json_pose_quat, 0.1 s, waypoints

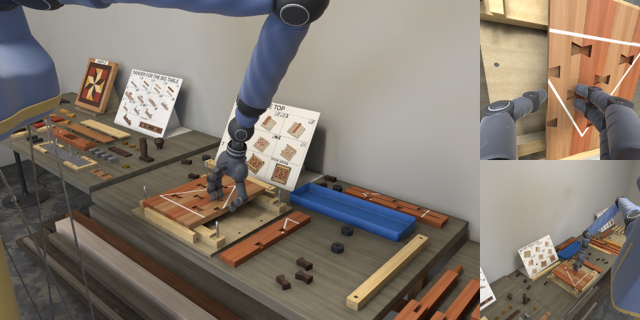R 429 -516 68, 12 26 -96, 41 86 29, 49, tips 0 -35 176, 15 36 179, -15 36 179. Base. Camera -776 -992 724, 88 31 -37, 32 -95 -2
{"arm": {"position": [0.429, -0.516, 0.068], "rotation": [0.029, 0.217, 0.965, 0.142], "gripper": 0.049, "thumb": [0.000, -0.035, 0.176], "index": [0.015, 0.036, 0.179], "middle": [-0.015, 0.036, 0.179]}, "base": [0.000, 0.000, 0.000]}

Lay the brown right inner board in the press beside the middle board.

{"arm": {"position": [0.429, -0.516, 0.069], "rotation": [0.029, 0.217, 0.965, 0.143], "gripper": 0.056, "thumb": [0.000, -0.040, 0.177], "index": [0.015, 0.039, 0.179], "middle": [-0.015, 0.039, 0.179]}}
